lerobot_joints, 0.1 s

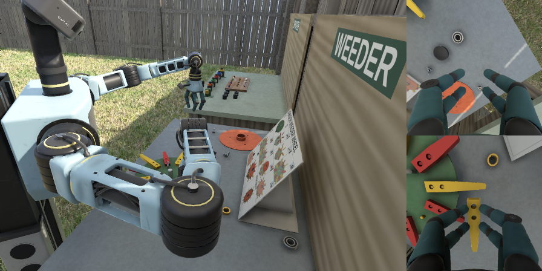R joints 89 56 -91 129 -93 89 -39, 366 -166 115, 1 0 -100, 38 -92 1, 16, tips 19 -17 130, 19 16 131, -19 16 131, -19 -16 131. L joints 88 46 -72 66 -98 104 120, 571 340 198, 0 0 -100, -18 98 0, 31, tips 19 24 131, 19 -24 131, -19 -23 131, -19 23 131. Torso joints 680. Base. Camera 150 -698 619, 37 81 -46, 92 -40 3
{"right_j1.pos": 89.0, "right_j2.pos": 56.2, "right_j3.pos": -91.4, "right_j4.pos": 129.4, "right_j5.pos": -92.5, "right_j6.pos": 88.7, "right_j7.pos": -39.4, "right_grip.pos": 15, "right_thumb_x.pos": 18.6, "right_thumb_y.pos": -16.9, "right_thumb_z.pos": 130.5, "right_index_x.pos": 18.6, "right_index_y.pos": 15.7, "right_index_z.pos": 131.2, "right_middle_x.pos": -18.6, "right_middle_y.pos": 15.7, "right_middle_z.pos": 131.0, "right_ring_x.pos": -18.6, "right_ring_y.pos": -16.1, "right_ring_z.pos": 130.6, "left_j1.pos": 87.5, "left_j2.pos": 45.6, "left_j3.pos": -71.6, "left_j4.pos": 66.5, "left_j5.pos": -98.3, "left_j6.pos": 104.5, "left_j7.pos": 120.0, "left_grip.pos": 28, "left_thumb_x.pos": 18.6, "left_thumb_y.pos": 23.7, "left_thumb_z.pos": 130.7, "left_index_x.pos": 18.6, "left_index_y.pos": -23.7, "left_index_z.pos": 130.8, "left_middle_x.pos": -18.6, "left_middle_y.pos": -23.2, "left_middle_z.pos": 130.7, "left_ring_x.pos": -18.6, "left_ring_y.pos": 23.3, "left_ring_z.pos": 130.8, "t1.pos": 679.9, "forward.pos": 0.0, "left.pos": 0.0, "turn_left.pos": 0.0}

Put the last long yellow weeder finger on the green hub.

{"right_j1.pos": 88.2, "right_j2.pos": 47.7, "right_j3.pos": -92.0, "right_j4.pos": 134.8, "right_j5.pos": -93.3, "right_j6.pos": 88.6, "right_j7.pos": -40.9, "right_grip.pos": 1, "right_thumb_x.pos": 18.6, "right_thumb_y.pos": -6.6, "right_thumb_z.pos": 126.5, "right_index_x.pos": 18.6, "right_index_y.pos": -1.2, "right_index_z.pos": 123.6, "right_middle_x.pos": -18.6, "right_middle_y.pos": 0.7, "right_middle_z.pos": 124.7, "right_ring_x.pos": -18.6, "right_ring_y.pos": -1.5, "right_ring_z.pos": 124.5, "left_j1.pos": 87.5, "left_j2.pos": 45.6, "left_j3.pos": -71.6, "left_j4.pos": 66.5, "left_j5.pos": -98.3, "left_j6.pos": 104.4, "left_j7.pos": 120.0, "left_grip.pos": 28, "left_thumb_x.pos": 18.6, "left_thumb_y.pos": 23.7, "left_thumb_z.pos": 130.7, "left_index_x.pos": 18.6, "left_index_y.pos": -23.8, "left_index_z.pos": 130.8, "left_middle_x.pos": -18.6, "left_middle_y.pos": -23.3, "left_middle_z.pos": 130.6, "left_ring_x.pos": -18.6, "left_ring_y.pos": 23.4, "left_ring_z.pos": 130.7, "t1.pos": 680.3, "forward.pos": 0.1, "left.pos": 0.2, "turn_left.pos": 0.0}
